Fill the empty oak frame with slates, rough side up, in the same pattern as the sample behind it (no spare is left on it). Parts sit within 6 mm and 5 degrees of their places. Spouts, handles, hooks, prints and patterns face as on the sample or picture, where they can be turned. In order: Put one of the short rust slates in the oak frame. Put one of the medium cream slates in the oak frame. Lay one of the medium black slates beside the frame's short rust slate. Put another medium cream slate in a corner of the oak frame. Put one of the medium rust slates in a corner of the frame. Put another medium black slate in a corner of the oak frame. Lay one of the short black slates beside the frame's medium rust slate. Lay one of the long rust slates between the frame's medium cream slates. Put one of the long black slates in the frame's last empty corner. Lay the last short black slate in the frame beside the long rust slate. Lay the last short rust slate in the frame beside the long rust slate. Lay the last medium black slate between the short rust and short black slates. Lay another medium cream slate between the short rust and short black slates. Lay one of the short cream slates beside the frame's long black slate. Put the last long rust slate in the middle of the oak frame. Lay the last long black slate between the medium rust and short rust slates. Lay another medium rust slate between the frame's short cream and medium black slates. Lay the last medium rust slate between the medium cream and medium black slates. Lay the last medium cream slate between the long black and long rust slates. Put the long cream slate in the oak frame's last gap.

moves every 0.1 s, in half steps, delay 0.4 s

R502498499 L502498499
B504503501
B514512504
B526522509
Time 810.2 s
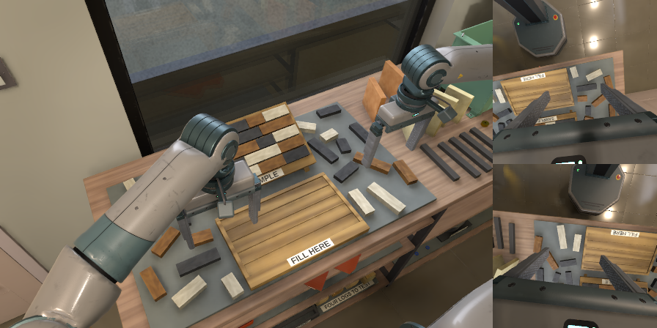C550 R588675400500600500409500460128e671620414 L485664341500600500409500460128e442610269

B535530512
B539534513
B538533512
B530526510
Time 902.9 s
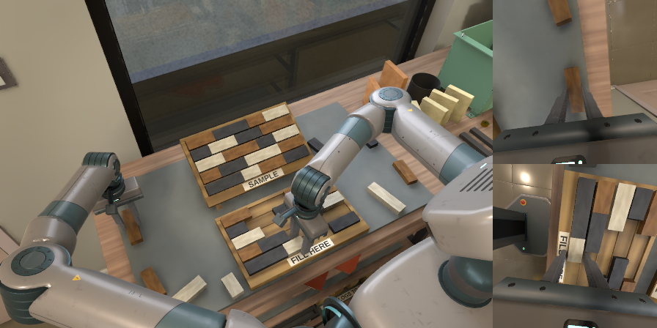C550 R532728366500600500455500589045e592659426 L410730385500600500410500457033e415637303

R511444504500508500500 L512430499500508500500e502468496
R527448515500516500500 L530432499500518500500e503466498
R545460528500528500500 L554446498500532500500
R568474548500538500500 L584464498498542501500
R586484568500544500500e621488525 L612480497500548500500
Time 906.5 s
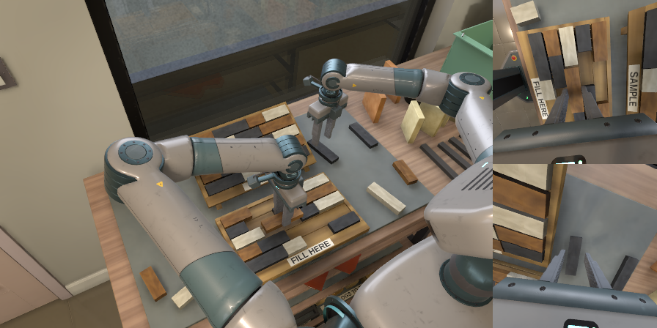C550 R560723461500600500580500560048e640653431 L521719382501600500455500589033e446626350

hold
R499506498 L498506497
R500516497 L498514497
R499530496 L498522497
R500536497 L500526497501500502500
R500536497 L502524499
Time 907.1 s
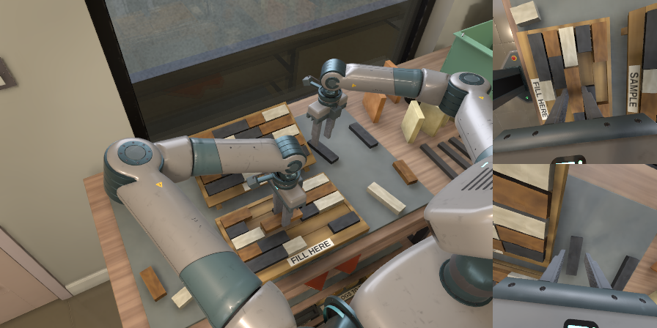C550 R559723460500600500580500560048e639653431 L521719382501600500455500589033e446626350

R500530497 L502522499
R499520498 L500514497
R499512498 L500510497
hold
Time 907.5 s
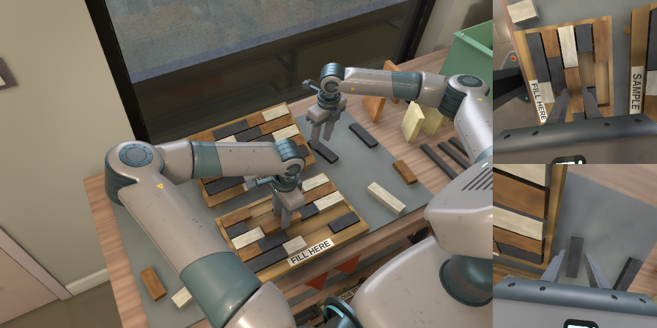C550 R559728460500600500580500560048e639656431 L521723381500600500455500589033e446629351

R500502497
L499498498
hold
hold
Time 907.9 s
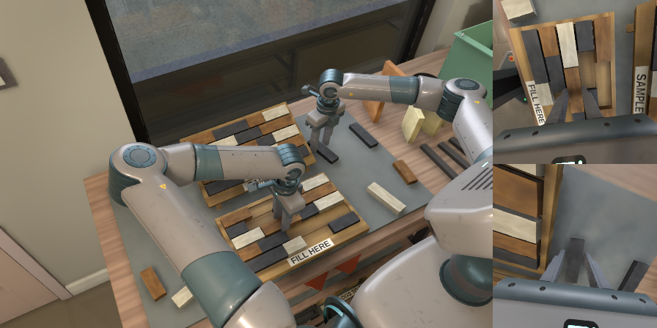C550 R559732460500600500580500560048e639657431 L521726382500600500455500589033e447630351

R500496497500500500460 L499498498500500500513
R500496497500500500460
R500496497500500500466
hold
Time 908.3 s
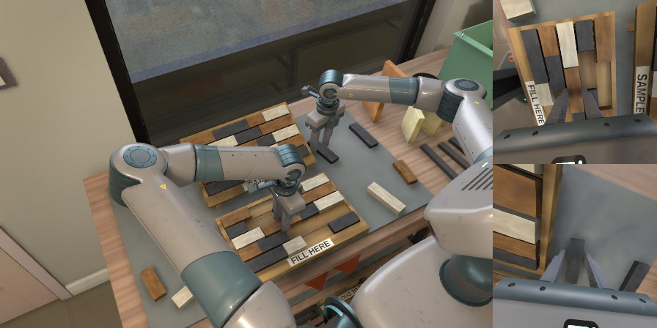C550 R559732460500600500580500560048e639657431 L521726382500600500455500589033e447630351

R499494498 L499496496
R499476498 L499482496
R500454497 L499464496
R501432492500496500500e498466504 L496450495500506500500
R502422483500490500500e502460503 L488444491500512500500
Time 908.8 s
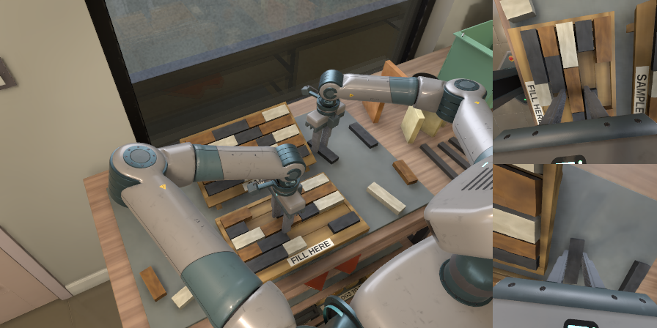C550 R559732460500600500580500560033e639657431 L521726382500600500455500589046e447630351

R503420465500478500500e507460502 L469452483500522500500
R503426442500466500500e513466500 L448466475500534500500
R502434415499458498500e517468499 L424480461500542500500
R500442396499456498500 L405488452500546500500
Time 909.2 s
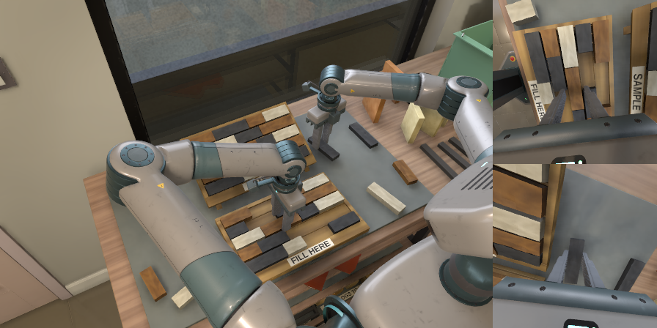C550 R559725460500600500579500561033e640652431 L520720381500600500456500590046e446626349

R495450382499456498500 L394494445500546500500e419504399
R488456380497454500500 L390496444500546500503e421504392
R478464380497454500500 L390498444500546500500e428504388
R469474382497454500500 L389500445500546500500
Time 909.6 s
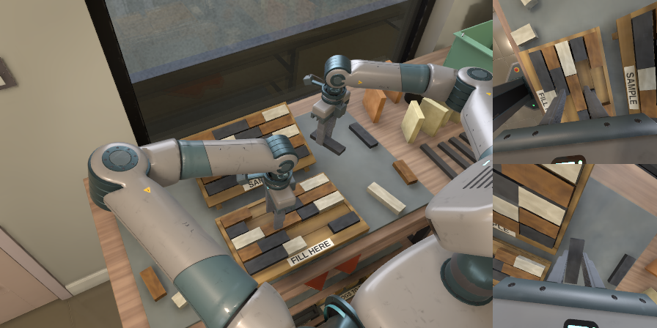C550 R560713450500600501566500575033e643647431 L511715377500600500474500597046e437624339

R456480385499454498500 L389500445500546500500
R445486391499454498500 L389500445500546500500
R431494399500454500500 L390500444500546503500
R422502409498454501500 L389500445500548503500e460510377
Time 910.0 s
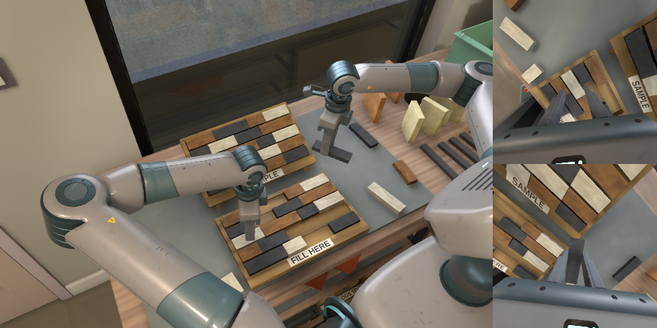C550 R558707431500600500545500589033e642643431 L493715368500600500501500600049e424624320

R410510420498454501500 L390502446500548503500
R403518431498454501500 L390506446500546500500
R396528441500454500500 L391512445500546500500
R394536451500456500500 L390520444498546501500
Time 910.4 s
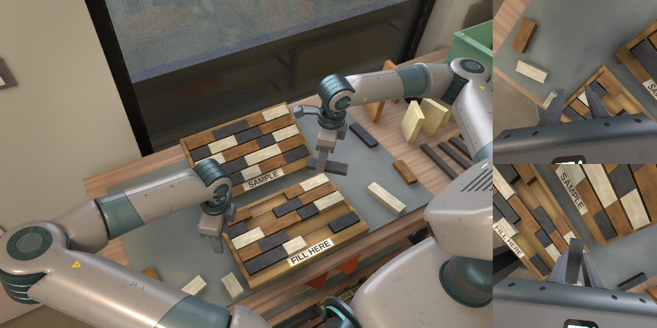C550 R548705414500600501520499598033e628643433 L475715360501600500527499596049e415627299

R389544462500456500500 L391526445500548503500
R390550469500454503500 L395528447500548503500e496524404
R403550479500454503500 L408528453501546502500
R419544484500456503500 L425524462501544502500
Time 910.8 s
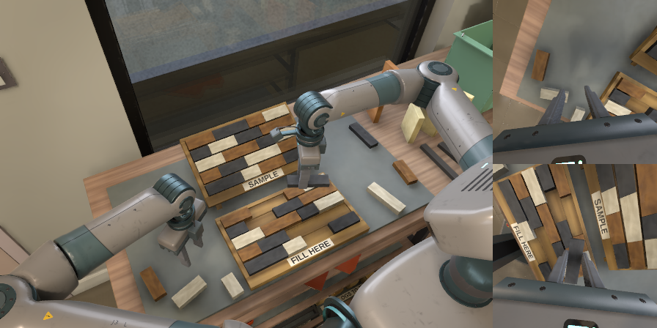C550 R529709402501600500490500600033e608646431 L454717350501600500554499584049e411631278

R445534492501466502500 L449520474501536502500
R469524496501478502500 L471514482498524501500
R486512498501488502500 L487506493498512501500
hold
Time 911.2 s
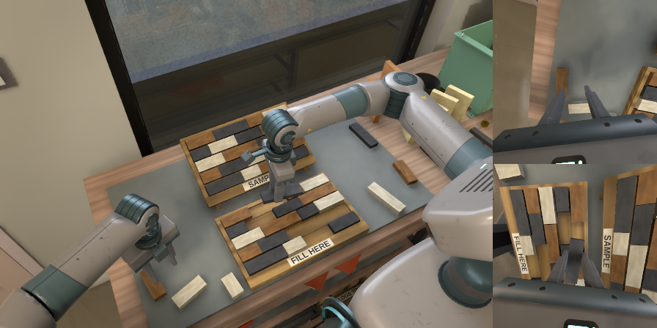C550 R514716398501600499468501595033e592651427 L439721343501600500572499569049e411635263

L502498499
hold
hold
L502498499
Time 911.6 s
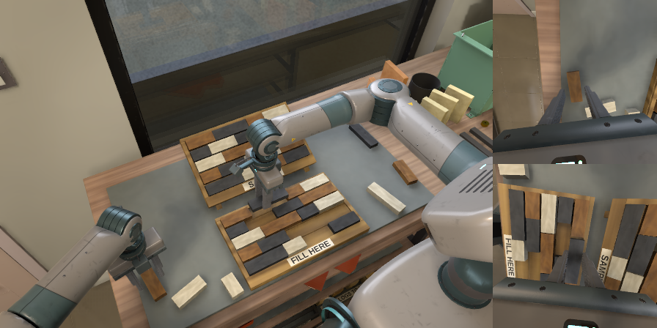C550 R508721397500600500455500589033e588653426 L433724340501600500581500559049e411637260

R504498499
R506498501 L504498502
hold
R506498501
hold
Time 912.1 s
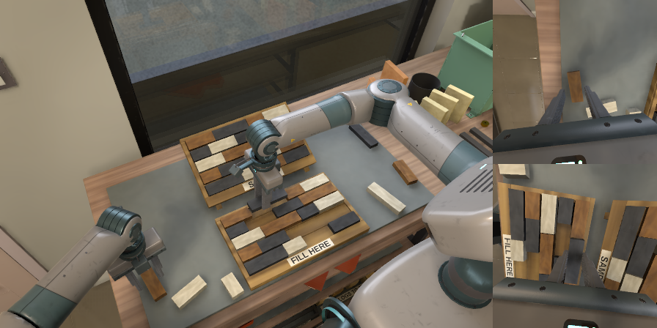C550 R508721397500600500455500589033e588653426 L433724340500600500581500559049e411637260

hold
hold
R502506499 L503504498
R502514499 L503514498
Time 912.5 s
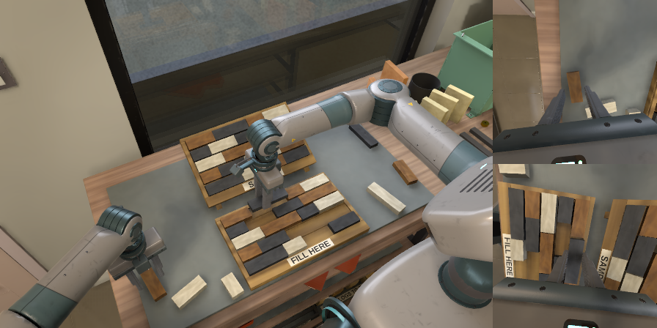C550 R508721397500600500455500589033e588653426 L433724340500600500581500559049e411637260

R503522498 L503526498
R503526498 L503532500
R503528500 L503532500
R503524500 L503526500
R503518500 L502518499
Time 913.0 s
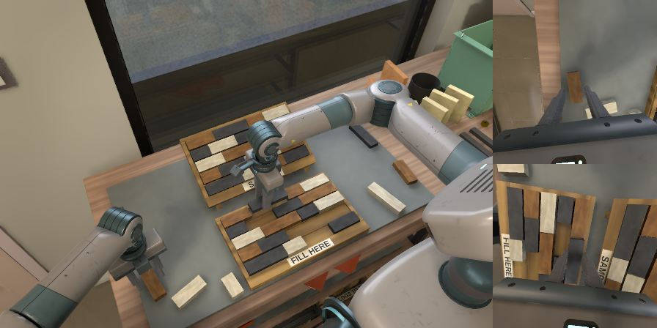C550 R508723397500600500455500589033e588654426 L434726340500600500581500559049e411637261

R503510498 L502510499
hold
R502500499
hold
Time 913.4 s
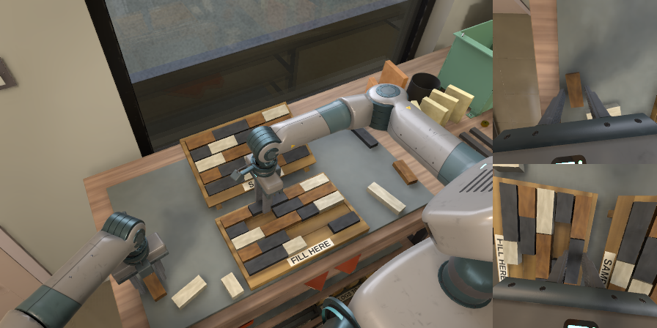C550 R508727397500600500455500589033e588657426 L434731340500600500581500559049e410639262

hold
R503498500500500500513 L503498500501500502460
L503498500501500502460
L502498499500500500466
hold
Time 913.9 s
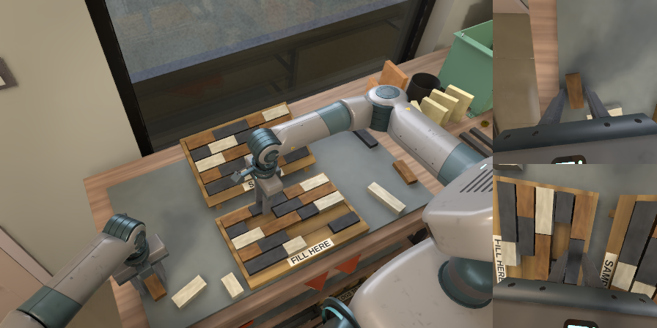C550 R508728397500600500455500589033e588657425 L434732340500600500581500559049e410639262

R502490499 L502488499
R502472499 L503466498
R504456499 L507444499501498502500
R513444500 L511432501501494502500e502476496
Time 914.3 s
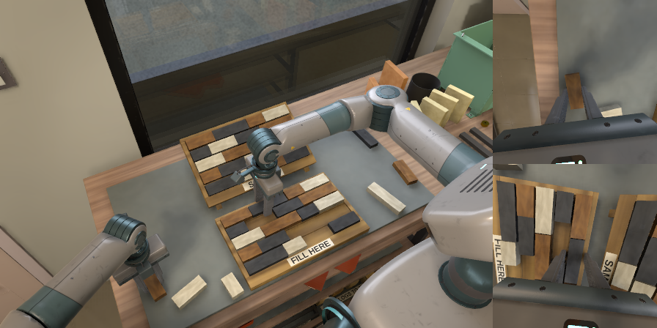C550 R508728397500600500455500589046e588657426 L434732340500600500581500559033e410639262

R531448507500502500500 L528436506500486500500
R552458515500504500500 L549448515500474500500
R580474521 L577466521500466500500
R607484531500504500500e605486527 L603480529498460501500
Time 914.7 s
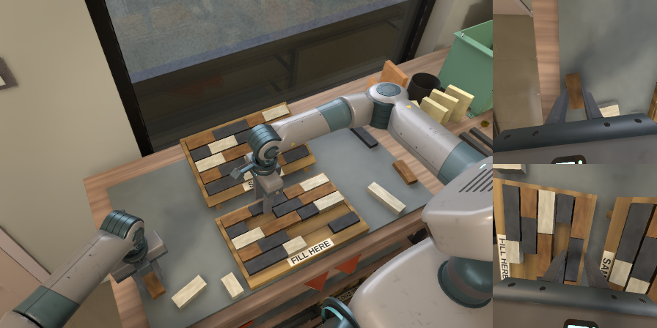C550 R509723397500600500455500589046e589654426 L434725340500600501580500560033e411637260

R627492536500504500500 L621488532500458500500
R636496538500506500500 L631494535499458498500
R638498537500506500540 L634498535499458498500e510478624
R635498537499506498540 L632498536499458498500
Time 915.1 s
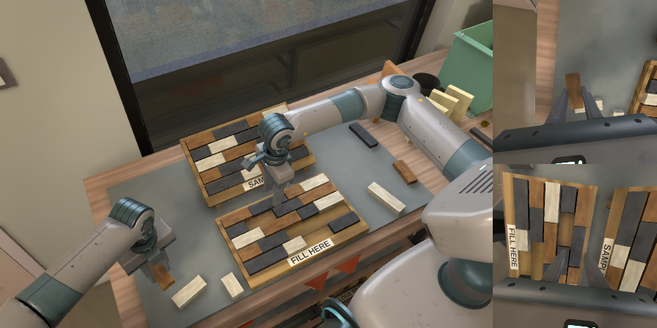C550 R519717400500600500457500590046e600651429 L444719343499600501569500572033e410634267

R636498538499504498540 L632496536502458499500
R636498538499504498521 L632496536502456499500
R638498537500504500500e649496480 L632498536502456499500
R638498537500504500500e648492471 L634500535500456500500
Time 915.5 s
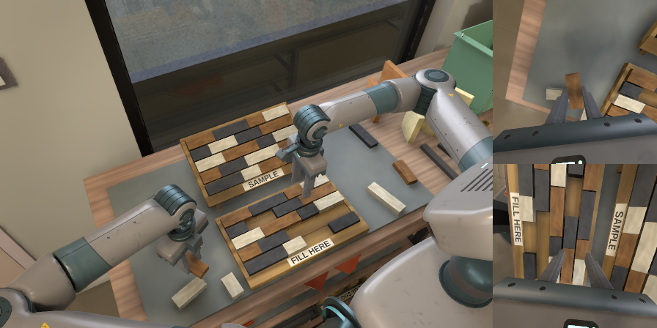C550 R544717408499600500460500592091e623650432 L468718350499600500547501588033e412630287

R638498537500504500500e646492463 L632498536500458500500
R638500537499506498500e638492456 L634500535499458498500
R636502538e639496448 L632498536500458497500
R635502537500506497500e634492441 L631498535502456499500
